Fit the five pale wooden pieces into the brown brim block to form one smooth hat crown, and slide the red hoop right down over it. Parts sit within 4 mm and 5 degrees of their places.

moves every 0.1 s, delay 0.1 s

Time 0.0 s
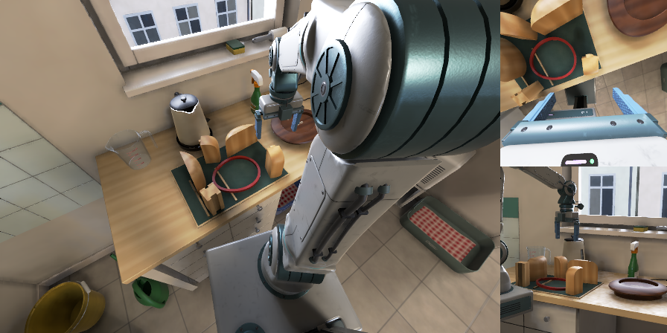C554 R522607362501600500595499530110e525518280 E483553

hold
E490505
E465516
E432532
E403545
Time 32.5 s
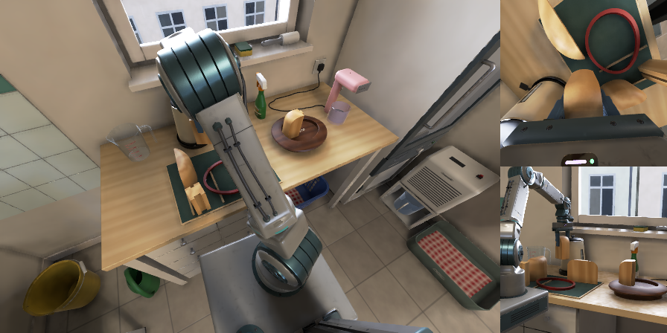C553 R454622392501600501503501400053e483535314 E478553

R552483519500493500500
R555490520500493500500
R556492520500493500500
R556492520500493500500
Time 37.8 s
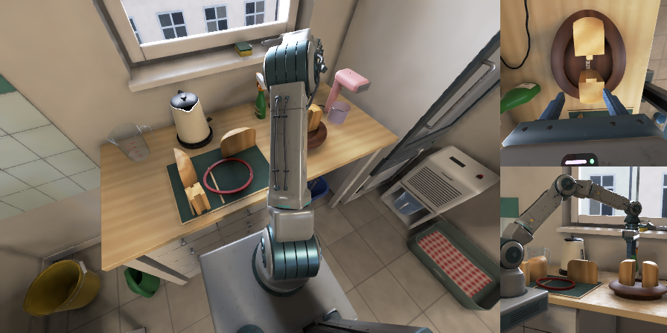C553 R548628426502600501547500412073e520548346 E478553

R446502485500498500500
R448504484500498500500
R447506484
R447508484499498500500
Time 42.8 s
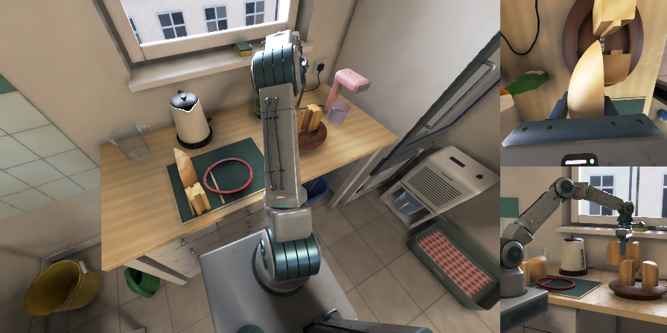C553 R537628433502600501546500411051e514551347 E478553

R546513523
R535524518501501500500
R519529510
R506525503
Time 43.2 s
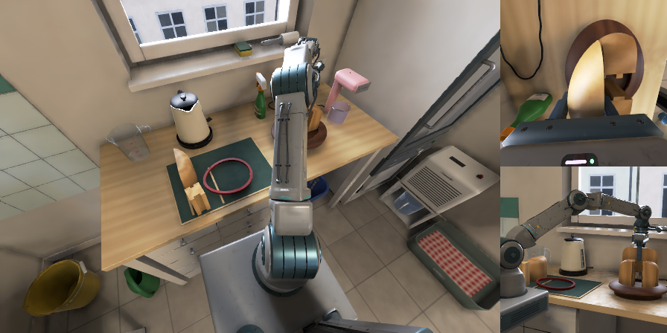C553 R554635442502600501545500411051e526564357 E478553

R500514499
R499505499
hold
hold
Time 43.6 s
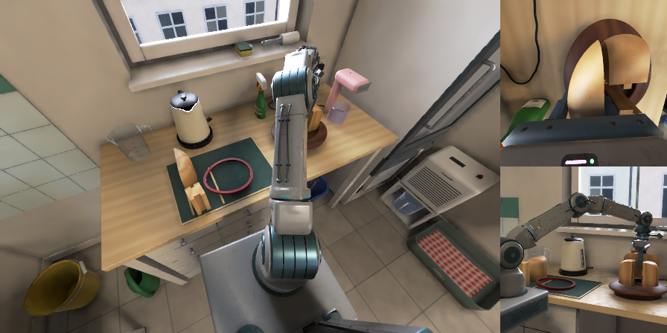C553 R555640442502600501545500411051e527567359 E478553

R499498500
R500499499
R503501495499500500500
R505503491499500499500
R505505492
R502507495
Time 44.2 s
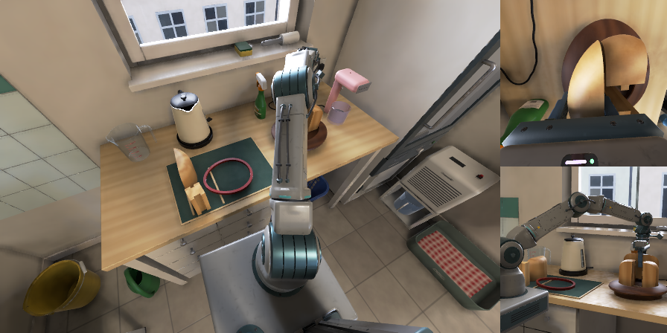C553 R556641441502600500545499411051e526566358 E478553

R501512498
R500514499
R500512499
R499509500
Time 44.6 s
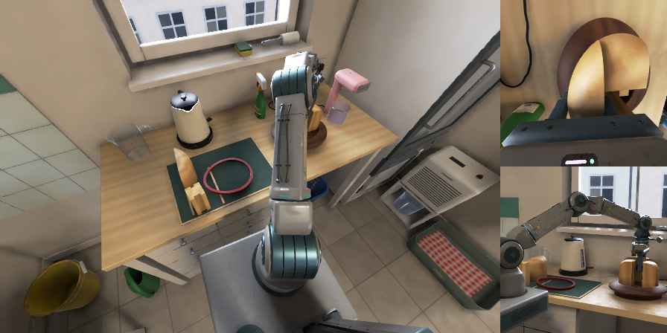C553 R556646440503600500545499411051e526566359 E478553

hold
hold
hold
R500501500500500500523
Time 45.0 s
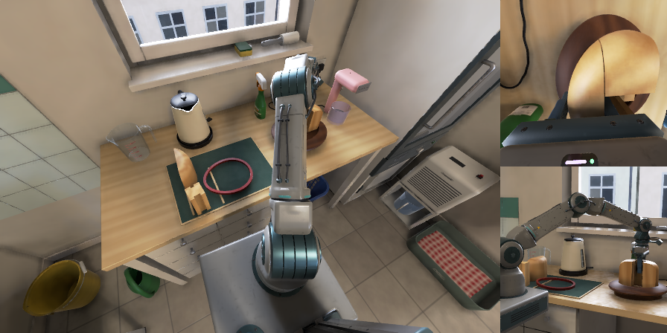C553 R556648440503600500545499411051e526567359 E478553

hold
hold
hold
R500497500
R500484500
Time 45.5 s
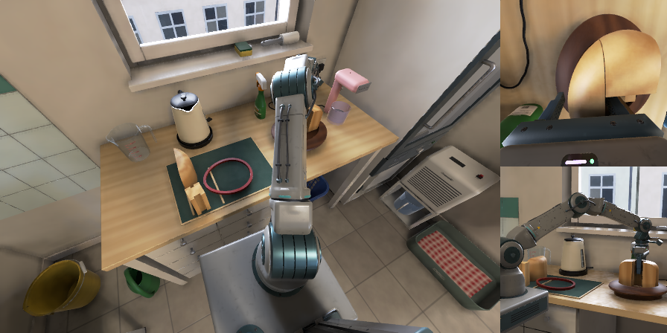C553 R556648440503600500545499411074e526567359 E478553

R499468500
R497454498
R491451494
R475464484
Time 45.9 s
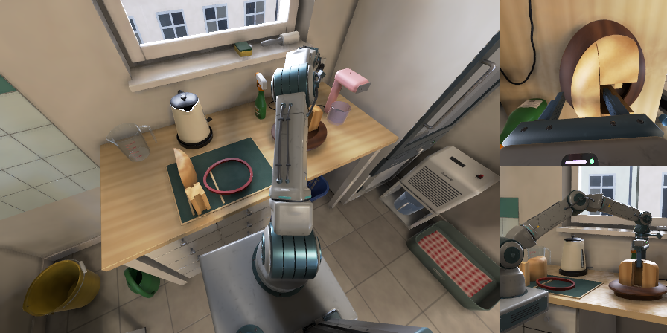C553 R556637439503600501545499411074e526563357 E478553

R458483474
R449495469
R449499468500499500500e467470471
R450502468500494500500
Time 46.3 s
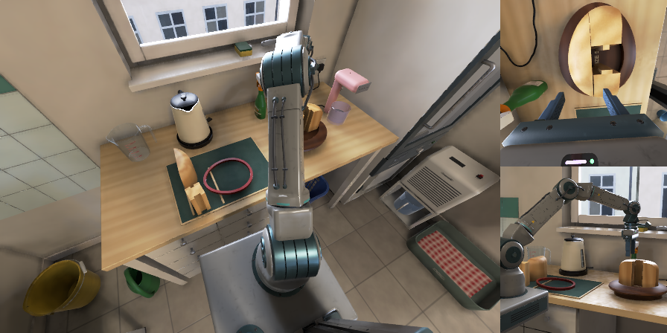C553 R542628431503600501545500410074e517550347 E478553

R449503468499489500500
R449503468499483500500
R450504469500479501500
R449504469500477501500
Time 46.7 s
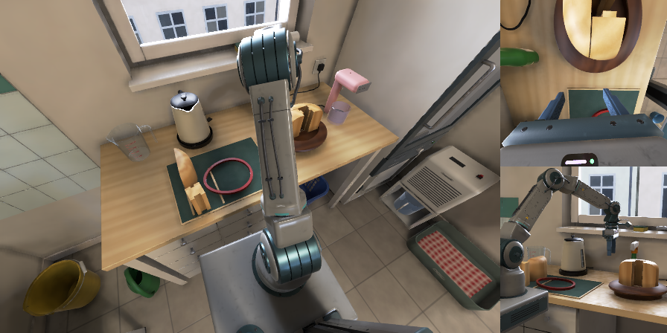C553 R521629418502600501557499418074e507540335 E478553

R449504468499476500500
R449504468499476500500
R450504468500477500500
R450504469500477500500
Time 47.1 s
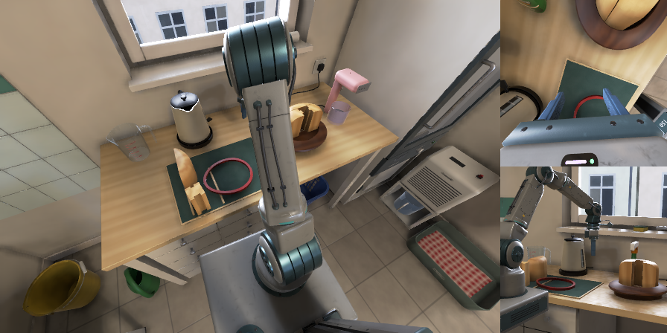C553 R500631405502600501581499441074e502534325 E478553

R450504469500477500500
R450504469500477500500
R450504468500477500500
R450504468499477500500
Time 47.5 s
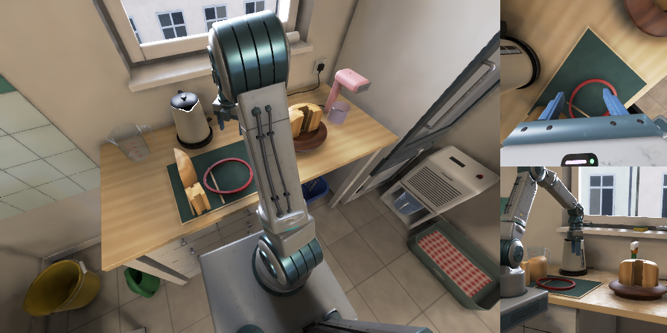C553 R482632394501600502594499467074e499531317 E478553

R449504469500477500500
R450504469500477500500
R450504468500477500500
R451505468500477501500
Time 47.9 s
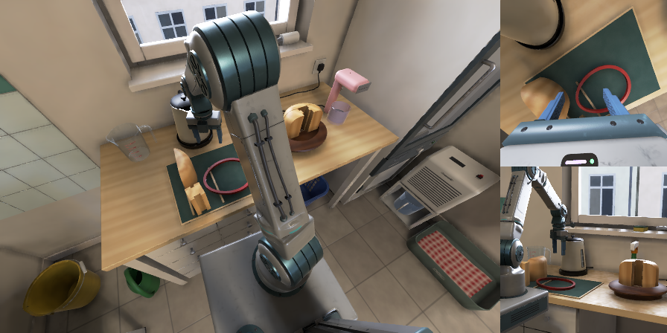C553 R458634379501600502600499503074e494530312 E478553

R453505470500478501500
R462505476500483500500
R473505484500488500500
R486504492500493500500
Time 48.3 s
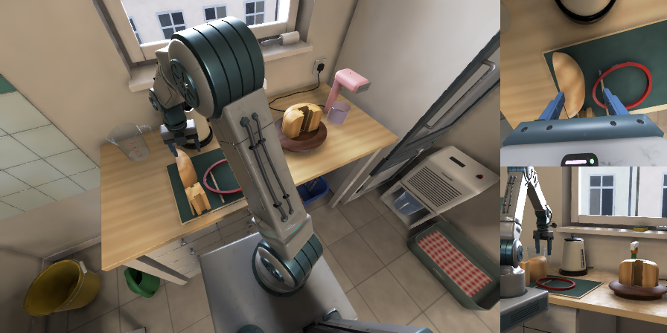C553 R440636367500600503595499533074e489531310 E478553

R495502497
hold
hold
hold
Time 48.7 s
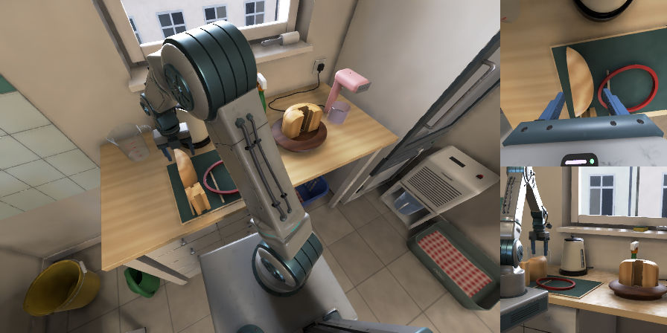C553 R436637365500600503592499538074e487531310 E478553

hold
hold
R501500500
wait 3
R500513502499500500500
R499527503
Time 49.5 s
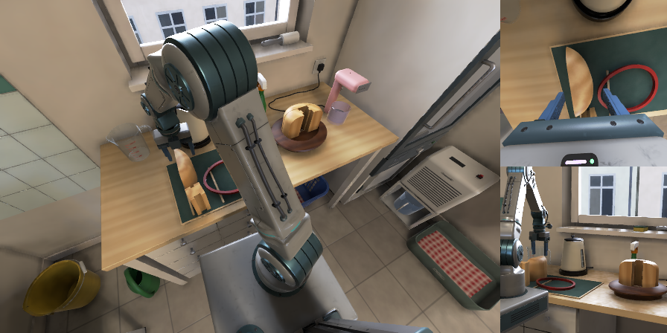C553 R436637365500600503592499538074e487531310 E478553

R499536502
R499535500
R500531499
R500526500
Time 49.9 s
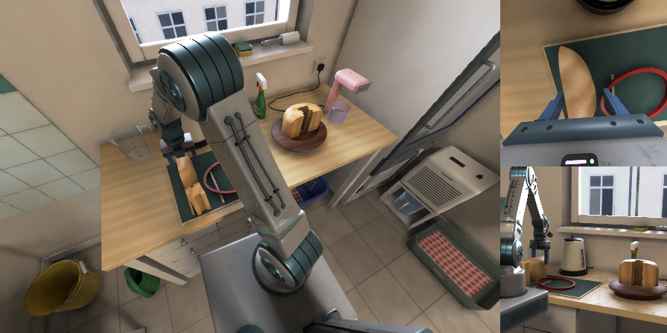C553 R436650366500600502592499538074e483536315 E478553

R500515500
hold
hold
hold
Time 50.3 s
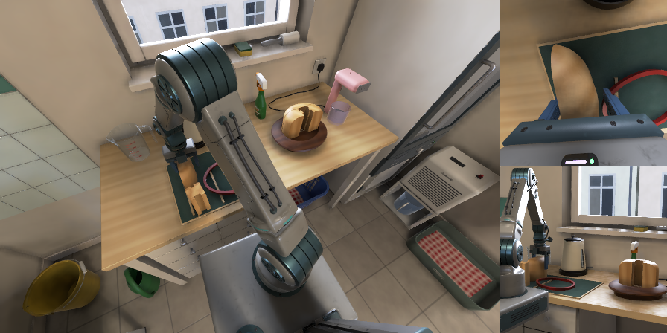C553 R436657366500600502592499538074e480539318 E478553

hold
R501500500500500500460
R501500500500500500460
R500500500500500500460
R500500501500500500490
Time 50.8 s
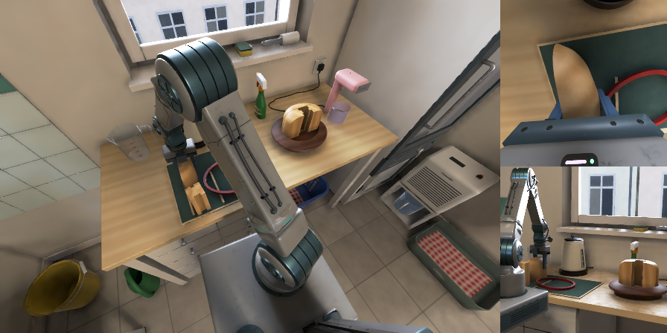C553 R436657366500600502592499539050e480539317 E478553

R501492500500500500490
R502478500500501500490
R514469500500505500500
R532469500500511500500
R548477500500517500500
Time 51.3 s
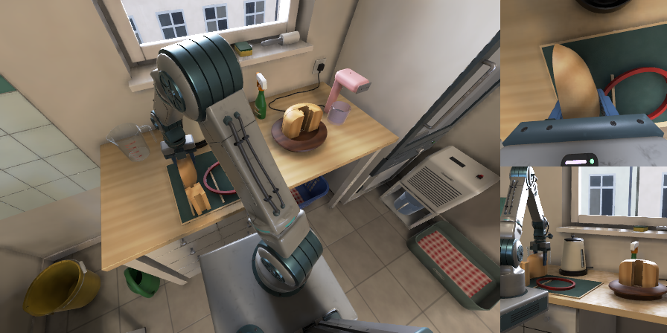C553 R437652366500600502593499538051e484535314 E478553

R554484501500520500500
R556489502499521500500
R556490505499522500500
R557490507500522500500
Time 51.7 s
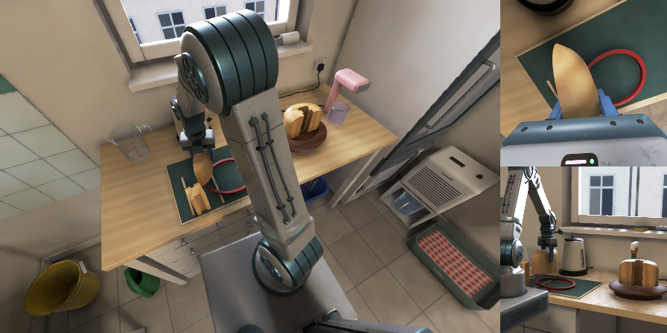C553 R459643366500600502599500511051e495528308 E478553

R557489508500522500500
R556489509500521500500
R555490511500522500500
R555490513500522499500
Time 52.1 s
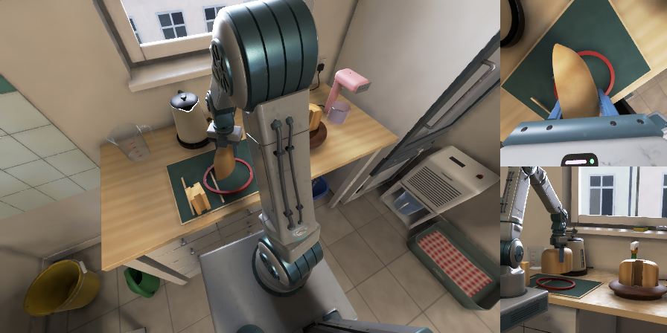C553 R482639369500600501598500479051e504524305 E478553

R554490515500522499500
R554490517500522500500
R553490518500522500500
R553489520500522500500
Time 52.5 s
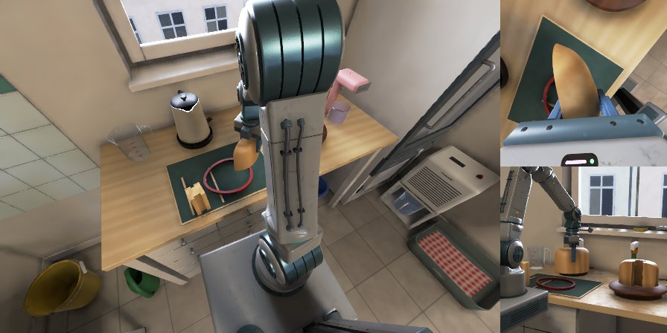C553 R504636375501600501587500450051e510523305 E478553

R552490521500522500500
R551490523500522500500
R551490525500521499500
R550490527501520499500
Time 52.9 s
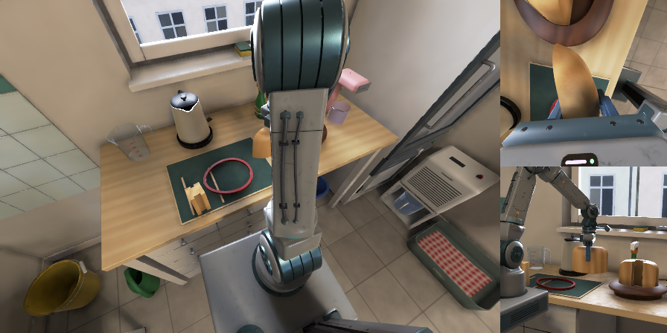C553 R526632383501600500567500425051e513525310 E478553

R549490528501518500500
R549492530501513500500
R548494532500507500500
R547497533
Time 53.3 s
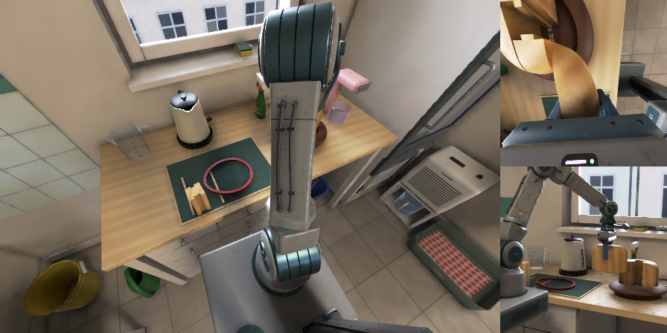C553 R546628395501600501546500411051e517530321 E478553

R546498534
R541507531
R532521526
R520529517
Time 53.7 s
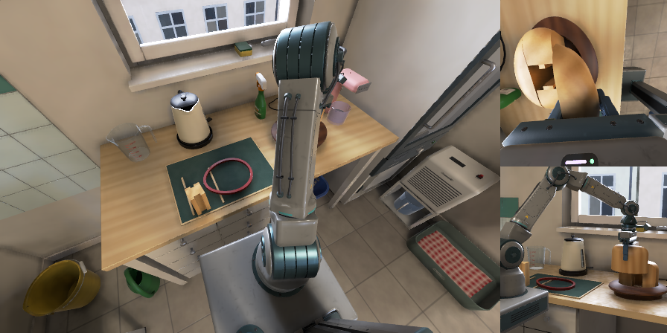C553 R564628408501600500544499410051e524539336 E478553

R508528508
R501518501
R499509498
hold
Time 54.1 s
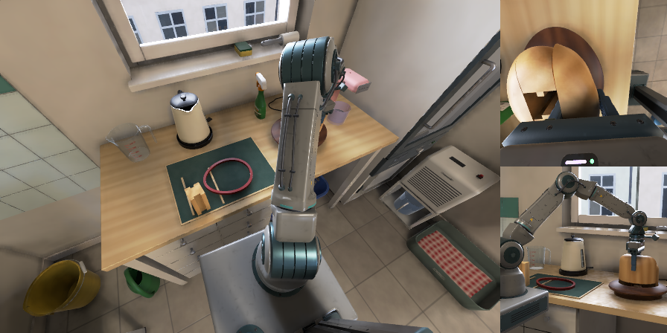C553 R570640413501600500544499410051e528546343 E478553

hold
hold
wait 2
R499498499
hold
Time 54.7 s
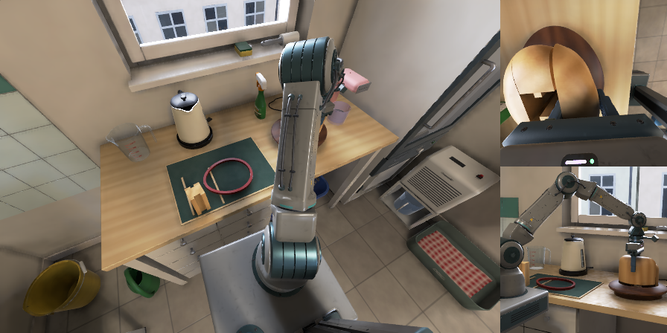C553 R570640412501600500544500410051e528546343 E478553

hold
R499499500
hold
R499499501
R497501505500500499500
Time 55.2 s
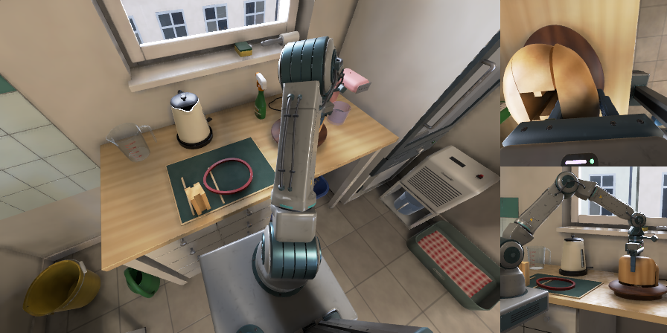C553 R569640412501600500544500410051e527546343 E478553

R494503509
R494506508
R497507504
R500511500
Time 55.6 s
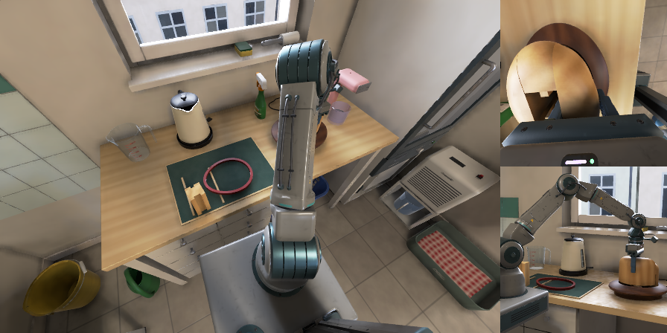C553 R568642415503600500544499410051e527548345 E478553

R500514500
R499512500
R499507500
hold
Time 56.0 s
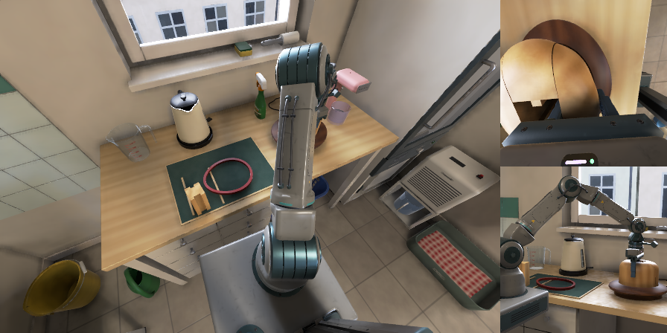C553 R568648415502600500544499410051e527550347 E478553

R500500499
hold
hold
R500500499499499500525
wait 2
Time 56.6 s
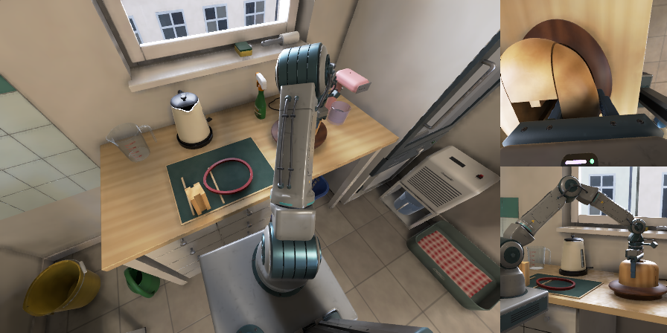C553 R568648415503600500545499410055e527550347 E478553

hold
R500492500
R500476500
R498460499
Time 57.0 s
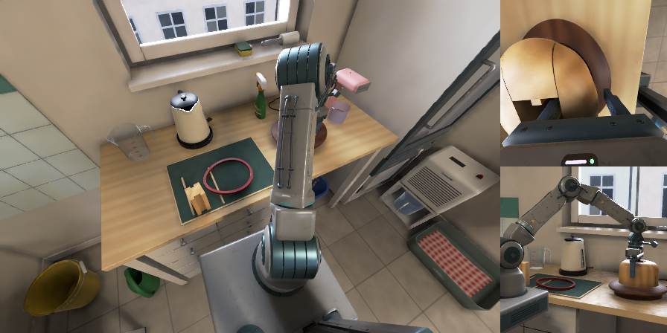C553 R568647415503600499545498411076e527550347 E478553

R494450496
R483456487
R468474476
R456491467500499501500
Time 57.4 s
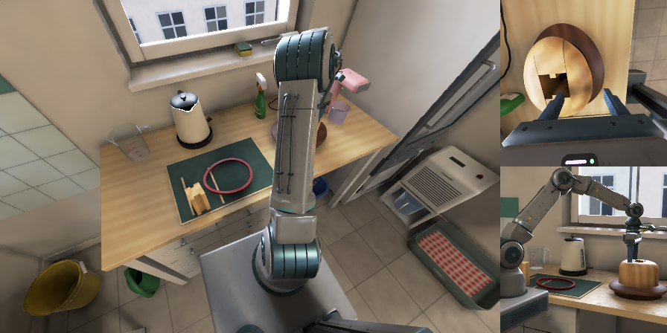C553 R563628412502600500545499411076e524543339 E478553

R451499464500497501500
R452501463500490500500
R452502463500480500500
R452503464500472500500
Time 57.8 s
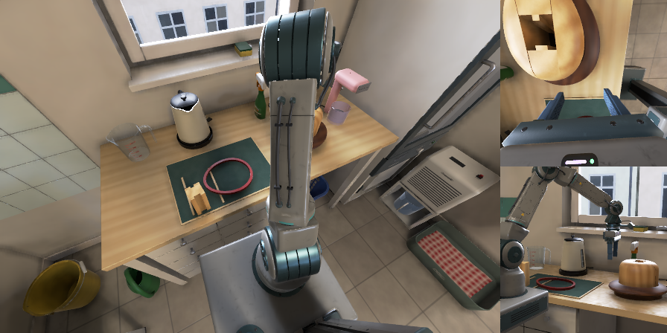C553 R546628399502600501550500414076e517532324 E478553

R452504464499469500500
R452504464499468500500
R452504464499468500500
R453504464500468500500
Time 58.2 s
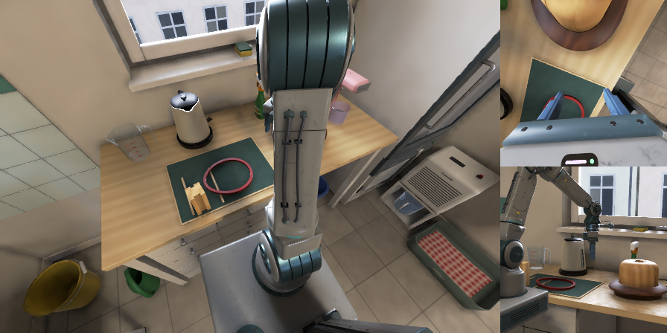C553 R524630383502600501584499446076e515525310 E478553

R453504464500468500500
R453504464500468501500
R452504464499468501500
R453504465499468500500
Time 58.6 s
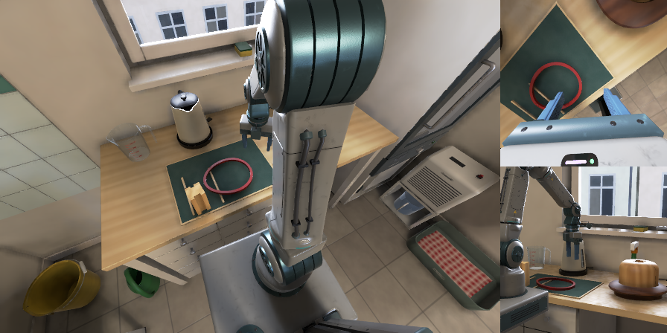C553 R504631368501600502599499489076e515521298 E478553

R452504464500468500500
R452505464500469500500
R453504464500469500500
R453505464500473500500
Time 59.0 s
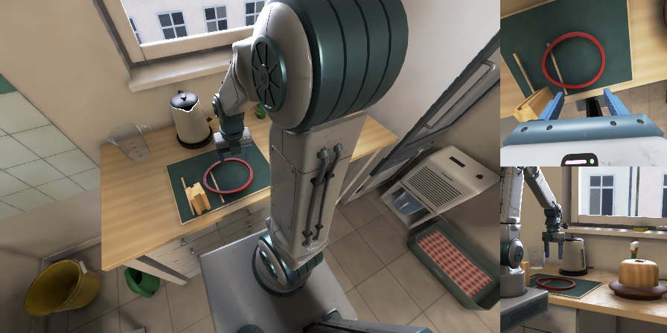C553 R485633354501600502594499534076e514520291 E478553

R453504464500481501500
R453504464500489501500
R453504465
R459505470
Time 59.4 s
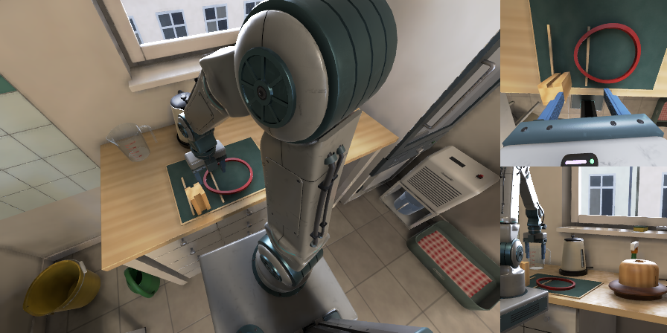C553 R465635339500600503583498556076e511520288 E478553

R469506477
R482506486
R492503494
R498501498
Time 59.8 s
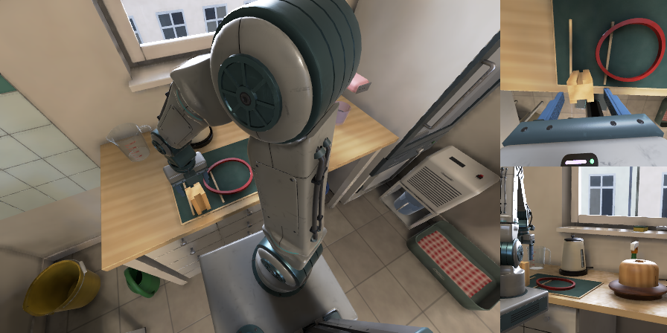C553 R454637330500600503583499556076e507520289 E478553

hold
R500500500
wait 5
R501500501
hold
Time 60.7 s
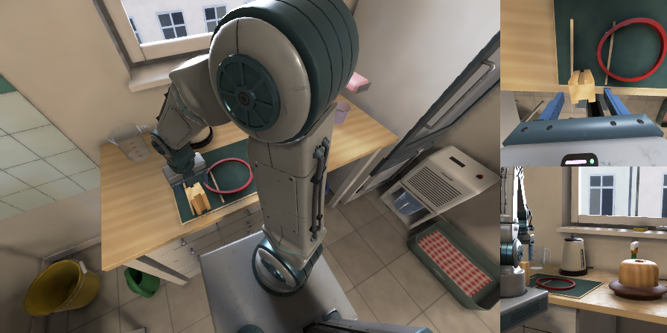C553 R454637330499600502583499556076e506520289 E478553

hold
hold
R499507499499499500500
R498514498
R498516499499499499500
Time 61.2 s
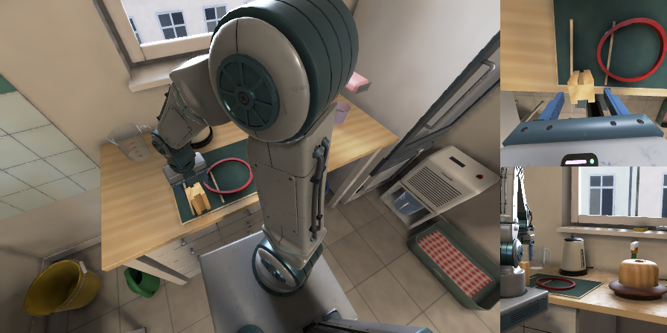C553 R454638330499600502583499556076e506521290 E478553

R500513499
R500507500
hold
R500500500
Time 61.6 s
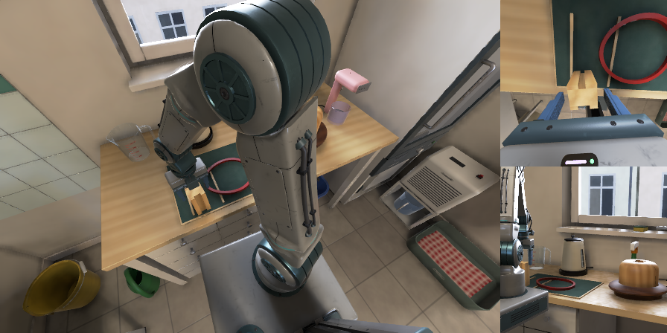C553 R453644330500600501582499557076e502522293 E478553

hold
R501500500500500500460
R500500500500500500460
R500500500500500500460
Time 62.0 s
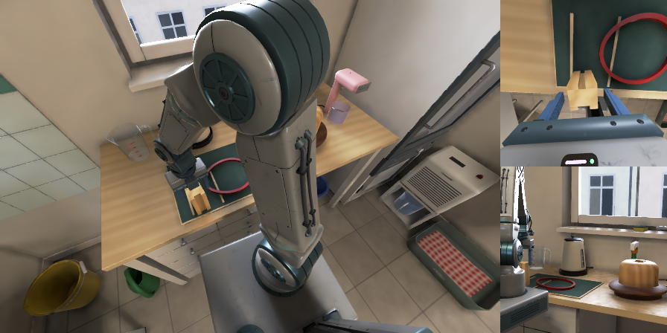C553 R453644330500600501582499557064e502522293 E478553

R500500500500500500490
R500497501500500500490
R501484502500500500490
R505470505
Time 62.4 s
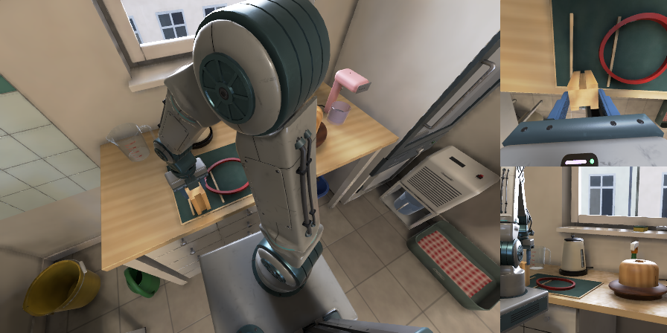C553 R453644330500600501582499557053e502522293 E478553

R518466515
R531470527
R539476536
R541479538
